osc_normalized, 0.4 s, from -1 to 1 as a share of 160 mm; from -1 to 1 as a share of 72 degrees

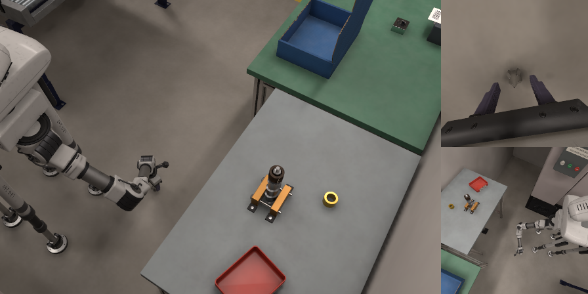R 400 291 54, -1 0 -100, 93 -37 -1, 60. Base. Camera 1117 -409 1932, -23 47 -85, 90 43 0

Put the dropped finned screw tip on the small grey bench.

[-0.003, -0.003, -0.195, -0.001, 0.002, -0.008, 0.02, 0.000, 0.000, 0.000]
